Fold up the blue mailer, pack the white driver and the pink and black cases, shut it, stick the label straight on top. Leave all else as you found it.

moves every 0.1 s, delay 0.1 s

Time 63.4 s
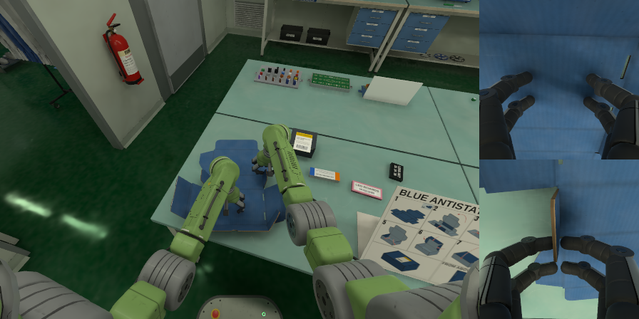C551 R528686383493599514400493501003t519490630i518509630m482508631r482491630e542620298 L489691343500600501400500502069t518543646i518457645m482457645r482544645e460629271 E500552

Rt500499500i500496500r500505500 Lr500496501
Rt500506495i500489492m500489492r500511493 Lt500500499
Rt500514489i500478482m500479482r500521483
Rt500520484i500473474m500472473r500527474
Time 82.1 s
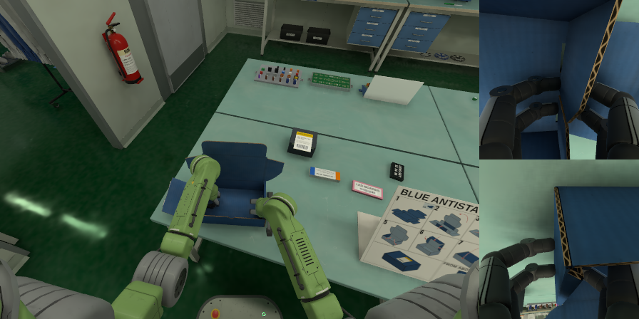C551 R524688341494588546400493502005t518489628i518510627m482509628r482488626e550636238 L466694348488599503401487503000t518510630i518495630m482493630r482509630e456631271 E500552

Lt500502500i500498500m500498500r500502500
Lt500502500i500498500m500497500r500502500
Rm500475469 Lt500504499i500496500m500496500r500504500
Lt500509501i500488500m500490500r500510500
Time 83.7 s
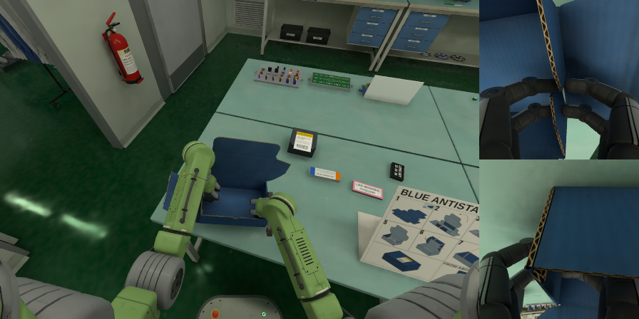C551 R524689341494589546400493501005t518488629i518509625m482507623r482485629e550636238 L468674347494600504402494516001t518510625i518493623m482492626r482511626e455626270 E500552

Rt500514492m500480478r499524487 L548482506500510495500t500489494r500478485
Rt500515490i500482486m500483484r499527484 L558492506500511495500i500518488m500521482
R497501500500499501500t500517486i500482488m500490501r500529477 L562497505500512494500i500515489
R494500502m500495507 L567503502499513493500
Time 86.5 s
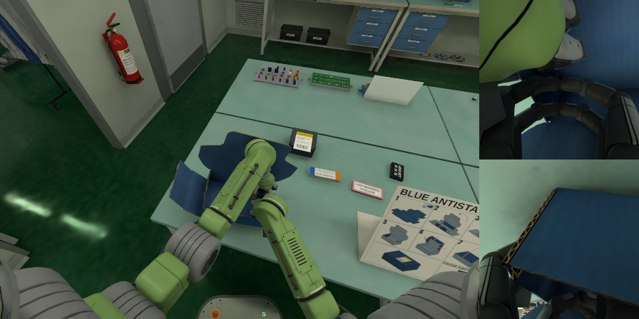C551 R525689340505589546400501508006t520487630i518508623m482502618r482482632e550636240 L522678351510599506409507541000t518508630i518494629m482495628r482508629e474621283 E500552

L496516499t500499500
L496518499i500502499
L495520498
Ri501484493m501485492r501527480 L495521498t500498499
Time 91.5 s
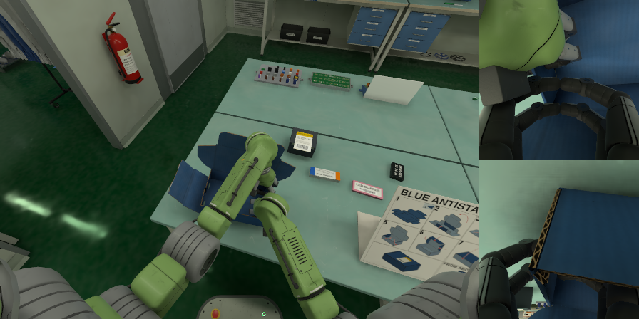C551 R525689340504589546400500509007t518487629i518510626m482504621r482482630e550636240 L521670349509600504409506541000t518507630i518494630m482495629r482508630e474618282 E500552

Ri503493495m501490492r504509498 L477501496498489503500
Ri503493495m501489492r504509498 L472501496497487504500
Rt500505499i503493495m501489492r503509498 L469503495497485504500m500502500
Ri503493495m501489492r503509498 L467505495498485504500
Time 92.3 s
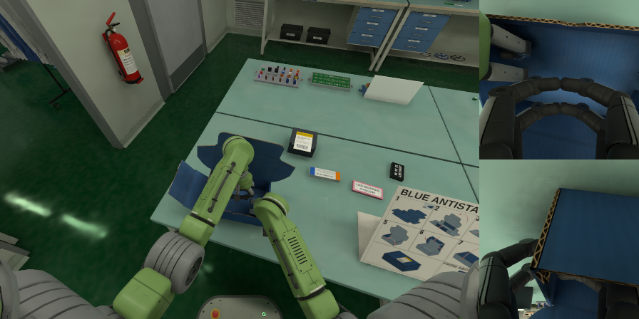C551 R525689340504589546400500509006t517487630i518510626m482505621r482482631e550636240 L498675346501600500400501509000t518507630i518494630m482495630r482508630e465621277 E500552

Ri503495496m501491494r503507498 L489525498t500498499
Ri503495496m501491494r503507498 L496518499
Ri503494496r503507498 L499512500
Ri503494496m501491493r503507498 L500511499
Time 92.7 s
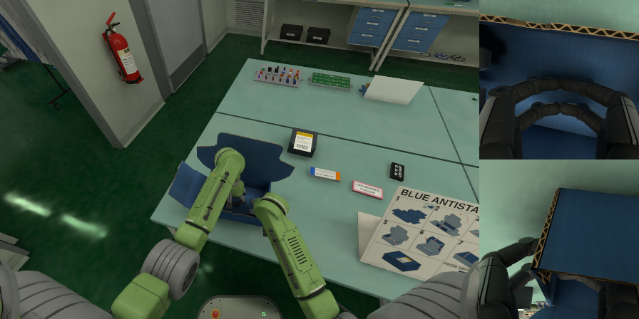C551 R525689340504589546400500509006t518487629i518509626m482505621r482482631e550636240 L493687346500600500400500508000t518507630i518494630m482495630r482508630e463625275 E500552

Ri504494495m501491493r503507497 L500511499
Ri504494495m501491493r503507497 L500512499
Ri504495496m501490493r503507498 L501512499
Ri504495496m501489492r503507498 L501512499
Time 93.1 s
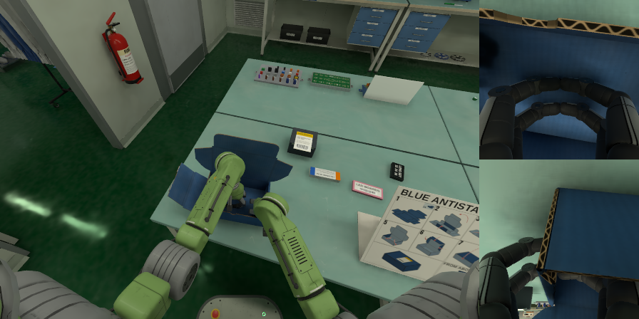C551 R525689340504589546400500509006t518487629i518509625m482505622r482483630e550636240 L493691346500600500400500508000t518507630i518494630m482495630r482508630e463626275 E500552

Rt500505498i504494496m501488491r503507498 L500508499
Ri504494496m501488490r503507498
Ri504494496m501488490r503507498 L500501499
Ri504494496m501488490r503507498 Lt500490494i500515491m500514491r500485491
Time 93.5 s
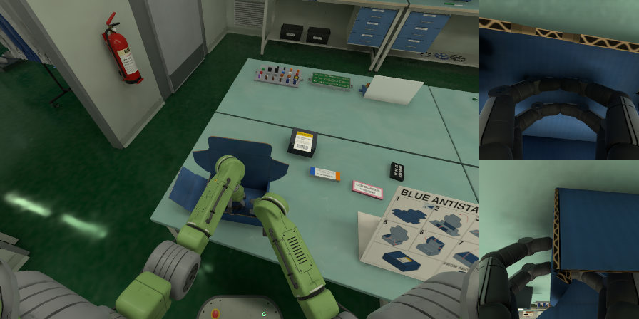C551 R525689340505589546400500509006t518487630i518509625m482506622r482483630e550636240 L493694346500600500400500508000t518507630i518494629m482495630r482508630e463627275 E500552

Ri504494496m501488490r503507498 Lt500483487i500524480m500524480r500475480
Ri504494496m501488491r503507498 L500501499t500480484i500528475m500528475r500471475
Ri502495496m501489491r502507498 L500502499
R501502498500502500500t500502499i502497498m500494496r501503499
R500503495500505499500t500499500i500500501m500499500r500501500 L500502499
R500503495500507499500i500501500m500501500r500499500 Li500529476r500471476
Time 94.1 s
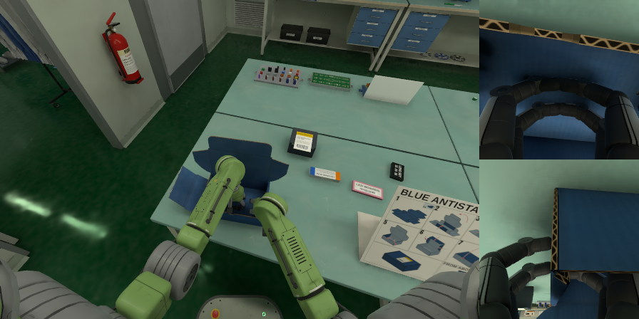C551 R525689340506589546401501511006t518486630i518509625m482506622r482483631e550636240 L493695346500600501400500508000t518505629i518495629m482496629r482507629e463627275 E500552

R500502496499508500500t500499500i500502500r500498500
R500500498500506500500
Rt500501501i500503503m500503503r500501500 Lm500528475
R500500499500500502500i500501506m500508508r500505500
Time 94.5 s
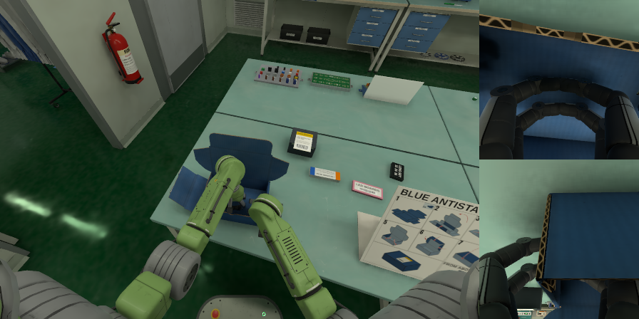C551 R525689339511589545402502520010t518484630i518510625m482508623r482481631e549636241 L493695346500600500400500508000t518505629i518495629m482496629r482507629e463627275 E500552

R501499499500499503500m500507507
R501499499501498504500i500503503r500505500
R501500500501498504500t500506497i500494497m500494498r500507496
R501500500501498503500t500514491i500481487m500481489r500518488
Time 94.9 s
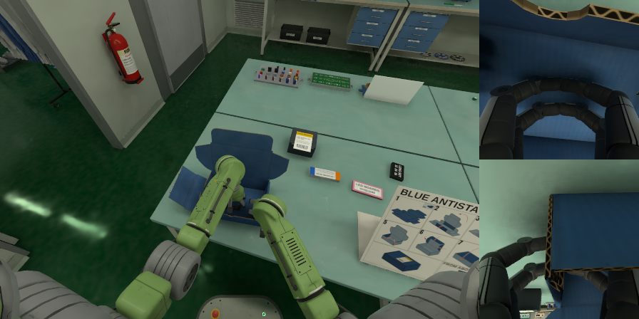C551 R525689339506589545402497518012t518485631i518514631m482515630r482486631e550636240 L493695346500600501400500508000t518505629i518495629m482497629r482507629e463627275 E500552

Rt500520486i500472478m500473479r500527478
Rt500518487i500474479m500476481r500527479 L501495500500503499500
Rr500526479 L503484501501509498500
R500498499500500500500r500526480 L506470503502514497500i500528475r500471475
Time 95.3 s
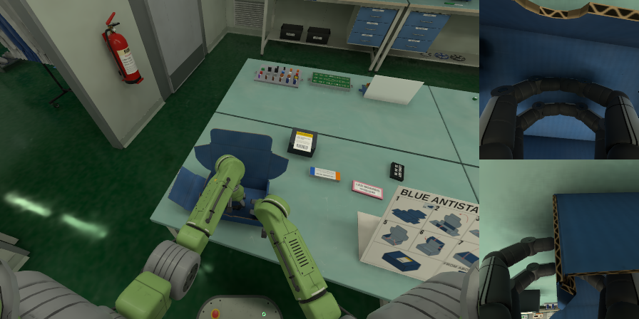C551 R525689339504589546402495517005t519490629i518510629m482510628r482489629e550636238 L493693346500600500401500511000t518505629i518496629m482496629r482506630e462627275 E500552

R500499498 L508463504502517497500
Rm500475480 L512460504502518497500
L516462503502519497500
L526467504501517497500e510490511
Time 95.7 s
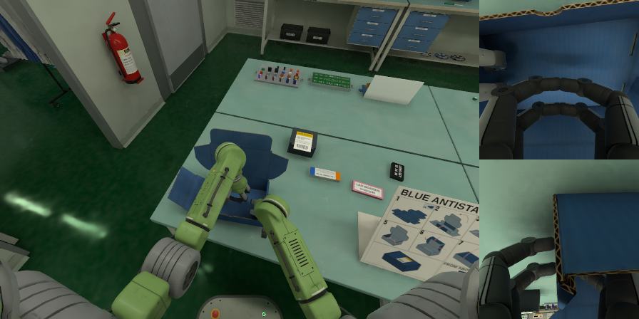C551 R525689339504589546402496517004t519490629i518510629m482510628r482489629e550635238 L498678348505600503406504535000t518505629i518496629m482496629r482506630e463624275 E500552

L538473505501514497500e517489515
L545483505501509498500t500484488i500524480m500524480r500476480e521489517
Re500500500 L546493504500504499500t500488491i500518485m500519485r500481485e523490516
L537504503t501493494i500513490m500514490r500486490
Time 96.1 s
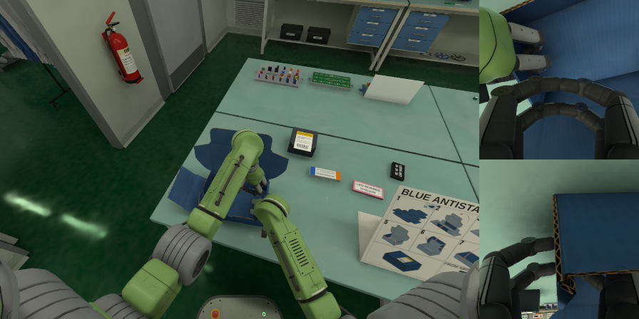C551 R525689339504589546402496517004t519490629i518510629m482510628r482489629e550635238 L514668350509600503414506551000t518505629i518496629m482496629r482506630e469618281 E500552

L524511502t501497497i500507495m500507495r500492495
L512512500t500501500i500500499m500501499r500499499
Lt500502500i500498500m500499499r500500499
R499499499 L499501499r500500499
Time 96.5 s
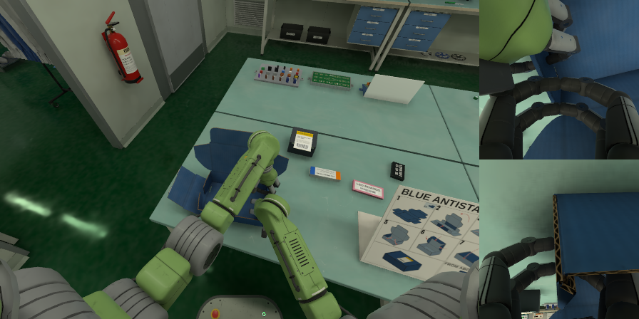C551 R525688339504589546402496517004t519490629i518510629m482510628r482489629e550635238 L523671351509600503415506552000t518507630i518495629m482495630r482508630e475617284 E500552

hold
Lt500495497i500507496m500507496r500493495
Lt500488491i500518486m500518486r500482486
L499501499t500482485i500525476m500526476r500474476
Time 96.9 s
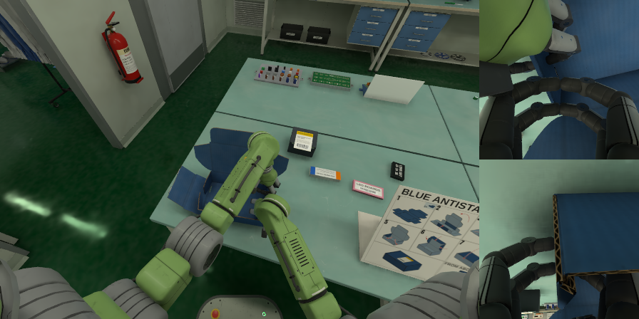C551 R525688339504589546402496517004t519490629i518510629m482510628r482489629e550635238 L523672351510600503414507551000t519506628i518496628m482496628r482507628e475617284 E500552

R499500499500501499500 L498508498t500487490i500520483m500520483r500479483
R498500499500502497500 L497514498500501500500t499491493i500514489m500515488r500484488
R497500499500503496500 L497515499t499495496i500509493m500510493r500490493
R497500499500503496500 L498512500t500500499i500503498m500504497r500496497
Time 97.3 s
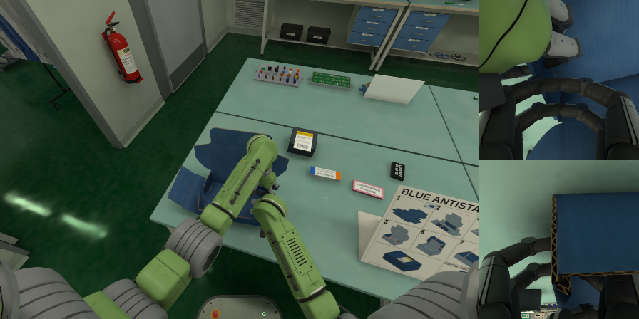C551 R525689339508589545402499519004t519490629i518510629m482510628r482489629e550635239 L523676351510599503415507552000t518506627i518496627m482496628r482507628e475619284 E500552

L498514499t500504502i500497502m500498501r500502501
Rt500516488i500477482m500477481r500524481 L498517499t500504502i500496502m500497501r500503501
Rt500513491i500481487m500482486r500519486 L499518498i500496503m500497502
Rt500509494i500486491m500486490r500515490 L499520498t500496498i500504500m500503499r500494496
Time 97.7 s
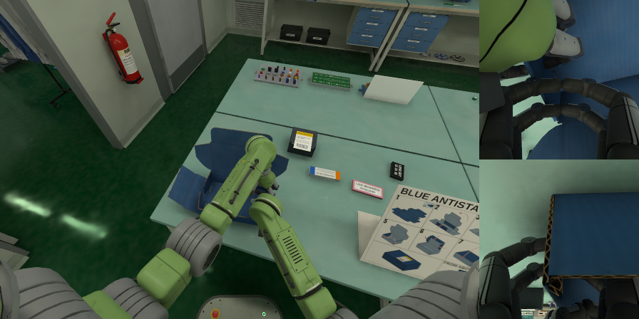C551 R525689340511589545402501521004t519489629i518510629m482509628r482489630e549635242 L523676352511599503415508553000t518510629i518495625m482496626r482510629e475619286 E500552

Rt500508495i500489493m500489492r500512492 L498522498t500486492i500515493m500513491r500482487
R498500499t500506496i500491495m500491494r500510494 L497524499t500481486i500523484m500521482r500474477
Rt500505497i500492496m500492494r500508495 L497525499t500486490i500518490m500517488r500479484
Ri500493496m500493494r500507495 L498527499t500490494i500514494m500512492r500487492
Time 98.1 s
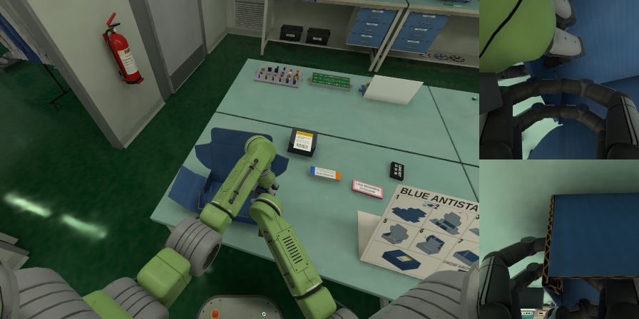C551 R525689340511589545402501521005t519489630i518510629m482510629r482489630e549635243 L523677352512599502416509553000t518506627i518495623m482496625r482507626e475619287 E500552

Ri500494496m500493495 Lt501494497i500509498m500507496r500492496
Rt500505497m500494495 Lt501498500i500504502m500501500r500498500
R498500500499500500500m500494496 L497526499t500502502i500498505m500495504r500504503
Lt500502501i500498505m500495504
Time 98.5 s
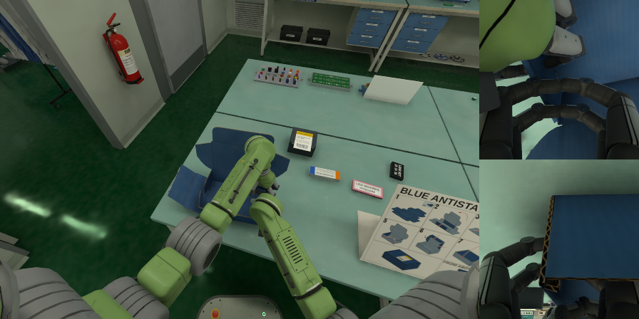C551 R525689341511589545402501521005t519488630i518509630m482509628r482488630e550635243 L524677353513599502416510553000t519507628i518495624m482496625r482508626e475619287 E500552

Li500498505
Lt500499500i500500505m500498504r500498500
Lt500490494i500511497m500510496r500485491
Lt500483487i500521488m500520487r500475481
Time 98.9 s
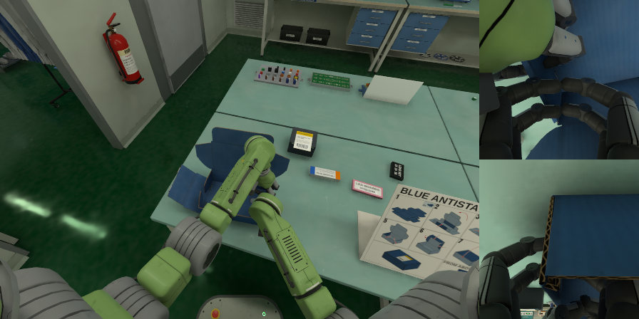C551 R525689340511589545402502521005t519488630i518509630m482509628r482488630e549635243 L524677353513599502416510553000t518508629i518495623m482496624r482510628e475619287 E500552

Lt500483487i500521488m500520487r500475481
Lt500487491i500517493m500516491r500481487
Lt500491495i500512498m500511495r500488495
R500502503 Lt500495497i500507501m500506499r500494498
Lt500499500i500502505m500500503r500500502
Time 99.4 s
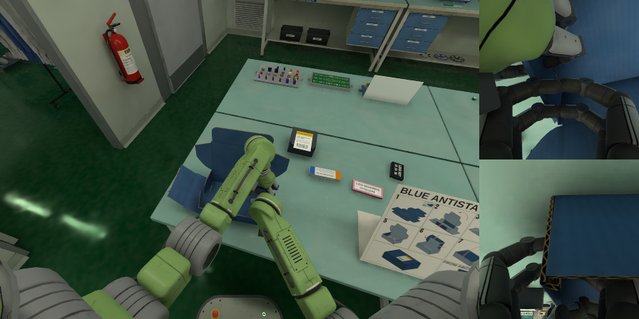C551 R525689340511589545402502521005t519488630i518509630m482509628r482488630e549635243 L524677353513599502416510553000t518507628i518495623m482496625r482507626e475619287 E500552

R500501502 Lt500500501i500499506m500496504r500503503
hold
R501502503 Li500500505
Lt500499499
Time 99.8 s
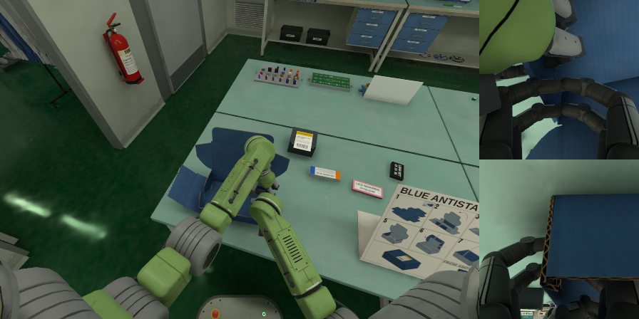C551 R526689341511589545402502521005t519489630i518509629m482509628r482488630e550635243 L524677353513599502416510553000t518508630i518495624m482496625r482510629e475619287 E500552

Lm500497504
Lt500498499
R501502503
Li500501505r500499499
Lt500498499
Lr500498500
Lt500497499m500498504r500498500
Rt500503498i500497498m500497498r500504498
Rt500500501i500499500m500499500r500501500 Li500502505r500498499
Rt500499500i500501500m500500501r500499500
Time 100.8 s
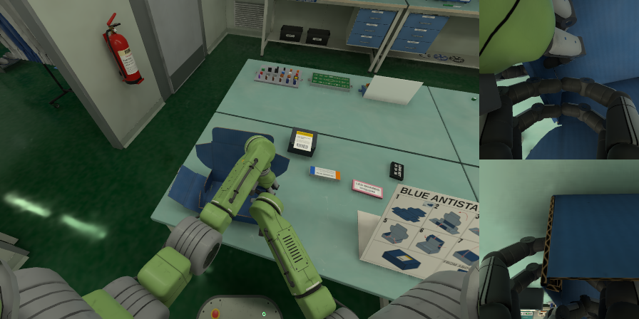C551 R526689341511589545402502521005t519489630i518510629m482510628r482488629e550635244 L524677353513599502416510553000t518508630i518495625m482496625r482510630e475619288 E500552

Ri500499500m500499500r500500499
Rm500500499r500501499 Lm500499503r500497499
Lt500497498
Rt500501500
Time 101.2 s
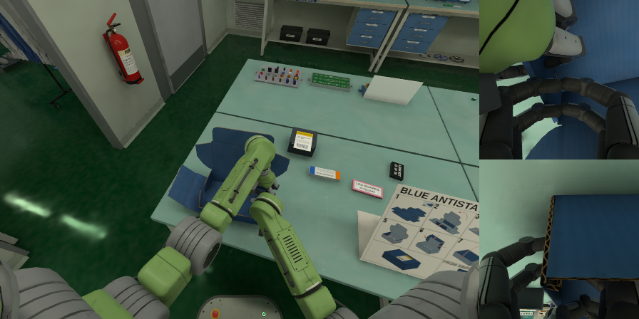C551 R526689341511589545402502521008t519487630i518511630m482510628r482487630e550635244 L524677353513599502416510553000t518508631i518495625m482497626r482510630e475619288 E500552

Rm500499500 Lt500496498i500502504
Rt500502500i500499499r500502500
Rt500502499 Lr500497499
R501502504m500498499
R501503505i500498499r500502499 Lm500500504
R502504506
R502504507 Lr500496498
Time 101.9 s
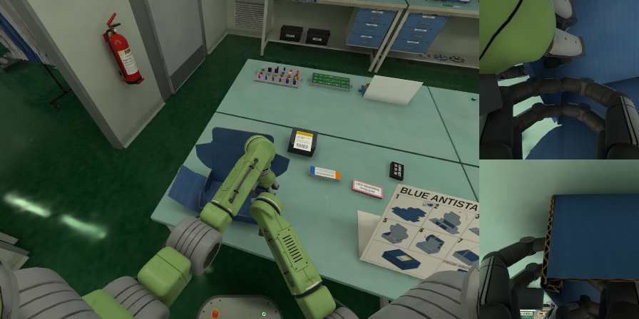C551 R526689341511589545402502521006t519488630i518511629m482510628r482488629e550635244 L524677353513599502416510553000t518508631i518496625m482497626r482510630e475619288 E500552

Lm500500503
Li500502504r500496498
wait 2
Rt500507497i500490495m500492497r500511495
Rt500514491i500479486m500481489r500521486
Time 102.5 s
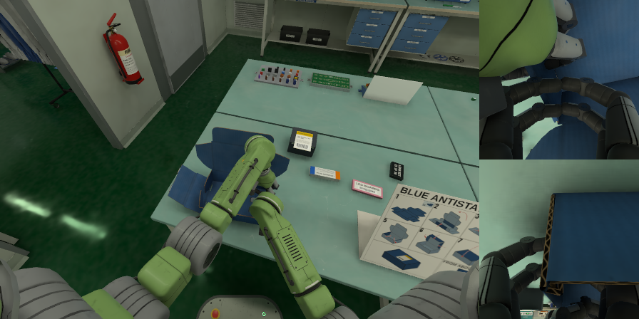C551 R526689342511589545402502521006t519488629i518510629m482510628r482488629e549636244 L524677353513599503416510553000t518508631i518496626m482497626r482510630e475619288 E500552

Rt500520485i500472477m500474480r500528477
Rt499519486r500528478
R501503503
R500502501499502498500m500473480 Lm500500503
R499502500 Lr500495498
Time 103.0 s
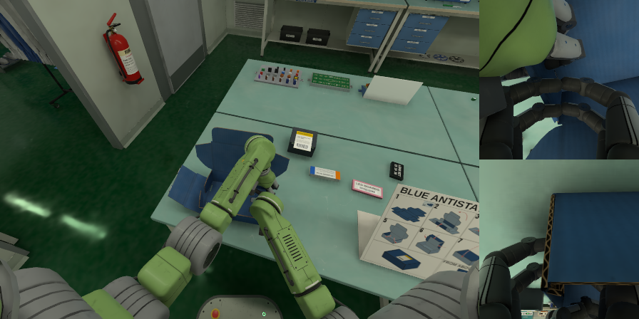C551 R526689342511589545402502521005t518489629i518510629m482510628r482489629e549636244 L524677353513599503416510553000t518508631i518496626m482497626r482510630e475619288 E500552

Le500503493
Le500499494
R500503500499500499500e501501499 Le501498495
R500504500499501497500e499501502 L500527498501500504500
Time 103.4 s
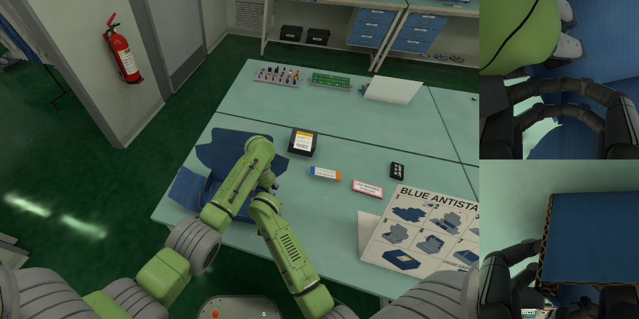C551 R526689341513589545403503523005t517489630i518509629m482510628r482489630e549635244 L524677353513599503416510553000t518508631i518496626m482497626r482510630e475618287 E500552

R500505500499502497500e499500503 L501528498
Rt502520484r500528477 Lm500500503
R500505500498500499500 L499528498500499504500r500495498
hold
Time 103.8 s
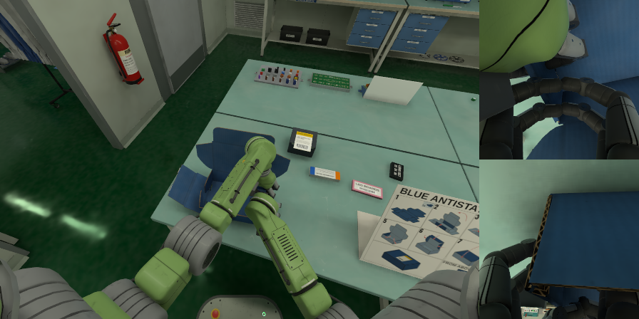C551 R526690342517588544403506525005t518489630i518509629m482509628r482489630e549636245 L524677353513599503416509554000t518508631i518496626m482498626r482510630e475617287 E500552

hold
R501502503500500500500
hold
hold
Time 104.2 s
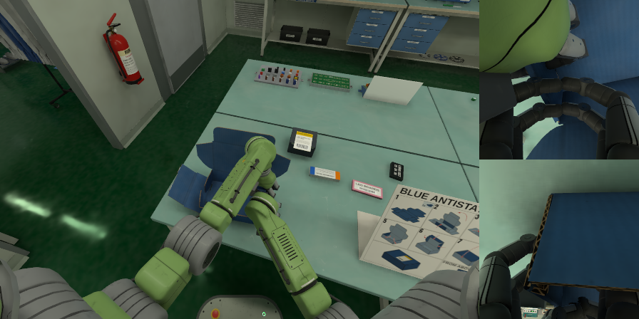C551 R526690342516588544403506524005t520489630i518509629m482509628r482488630e549636245 L524677353513599503416510554000t518508631i518496626m482498626r482510631e475617287 E500552

hold
R501502503
R501502503500500500500
hold
hold
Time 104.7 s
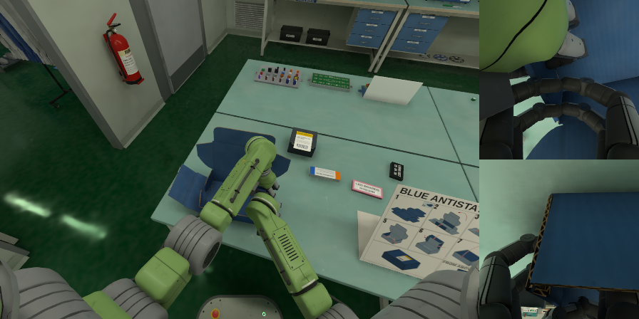C551 R526690342516588545403505524005t520489630i518510629m482509628r482488630e549636245 L524677353513599503416510554000t518508631i518496626m482498626r482510631e476617287 E500552

Rt498518487i500477483m500478484r500524481
Rt499507496i500490495m500490495r500511494
Rt500499500i500499500m500499500r500501500
Rt501498500i500501500m500501500r500499500
Rt501498500i500502500m500502500r500499500
hold
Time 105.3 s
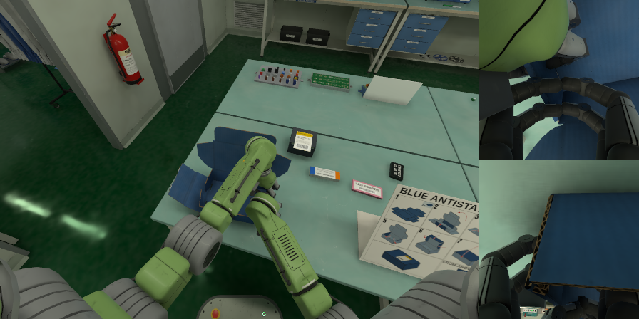C551 R526690342516588545403505524008t520487631i518510630m482510629r482487631e549636245 L525677353513599503416510554000t518508631i518496626m482498626r482510631e476617288 E500552

R501503504499500500500
hold
Rr500501499
hold
hold
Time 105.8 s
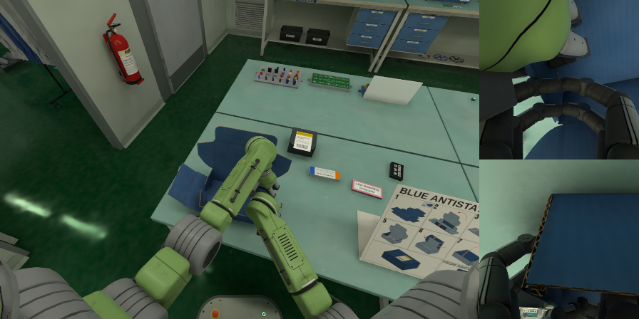C551 R526690342516588544403506524009t521486631i518511630m482511629r482486630e549636246 L525677353513599503416510554000t518508631i518496626m482498627r482510631e476617287 E500552

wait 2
R500502502500499501500 L496528497
R500502500499498503500r500502499 L495529496
R500501500499497504500 L495529496
R500499502500497505500
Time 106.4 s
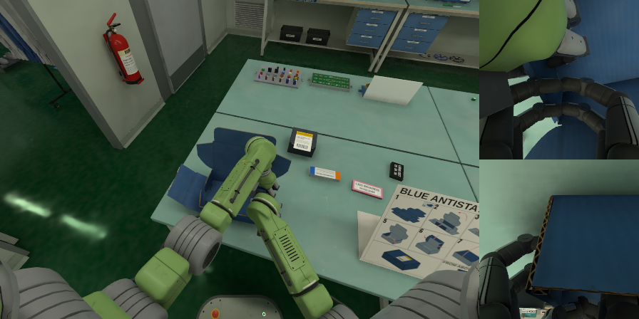C551 R526690341514589544403504523009t521486631i518511630m482511629r482486630e549636244 L524678353513599503416510554000t518508631i518496626m482498627r482510631e475617287 E500552

Rt500501499 L496529496
hold
Rr500502499
hold
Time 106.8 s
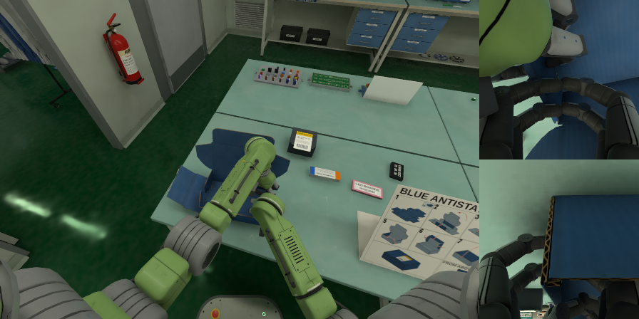C551 R526689341509589545402500520009t521486630i518511630m482511629r482486630e550636243 L524678353514599503416510554000t518508631i518496626m482498627r482510631e475617287 E500552

Rt500501500 L496527496
Rr500503499 L495516495500498505500t500501499i500497505m500495504r500499499
L492501495500496506500t500510501i500487506m500484505r500509500
Rt499501500 L486485495500494505500t500516499i500479505m500477504r500516500
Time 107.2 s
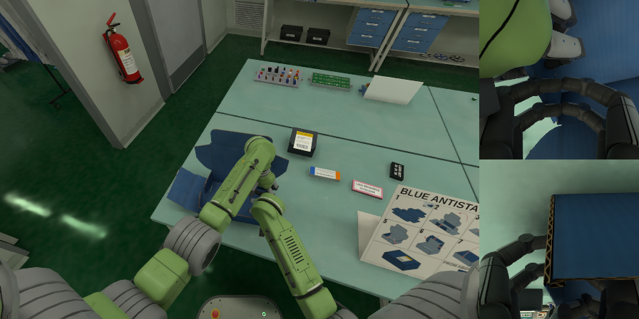C551 R525689340509589545402500520009t521487630i518511630m482511629r482487630e549636242 L523677352512599502415509552000t518509631i518495627m482496628r482510631e475617286 E500552

R500500499 L479470496500493504500t500515500i500479503m500478503r500516500
R499499497501500500500r500501500 L467470498500492503500t500509499i500488500m500487500r500510500
L455484500500492503500m500495500
L449495503499493503500m500500499r500501500
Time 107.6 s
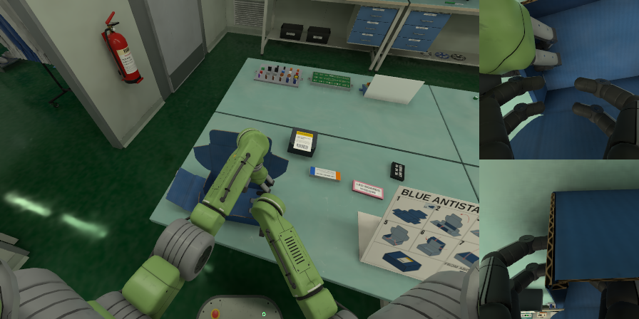C551 R525689340508589545402499520008t520487630i518512630m482512629r482488630e549636240 L512668350507600502410505543035t518526631i518474631m482473631r482526631e471614282 E500552

Rt501500500i500499499m500499499r500501500 L449499505499493502500
Rr500500499 L449500505499493502500
Rr500500499 L449500504499493503500
Rr500499500 L449499503499493503500
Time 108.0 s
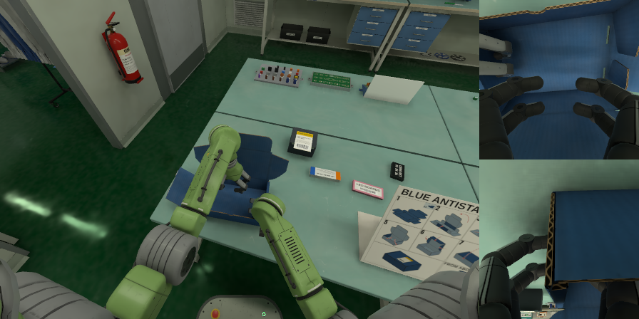C551 R525690340509589545402499520008t521487630i518512629m482511629r482487630e549636240 L490667352504600502406503533037t518526630i518474631m482474630r482527631e463615279 E500552

L450499502499493503500
Ri500499500m500499500 L453506503499494502500
Rt499500500 L457515503499495502500
L472526502500496502500
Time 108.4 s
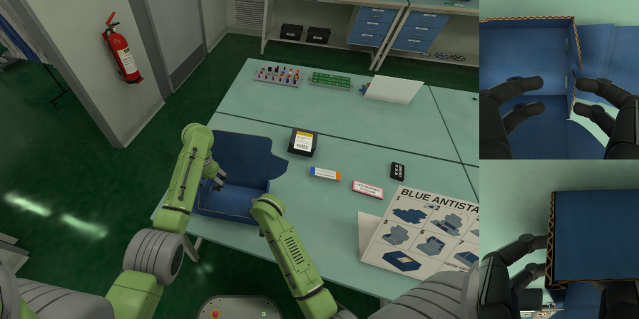C551 R525689340509589545402499520008t521487630i518511630m482511629r482487630e550636240 L470669355501600500403501524037t518526630i518474631m482474630r482527631e456615279 E500552

Rm500499499 L488534500
R501500499 L497534499
Rm500499499 L500527499t500497500i500503500m500502500r500498500
L503516499t500494500i500505500m500505500r500495500
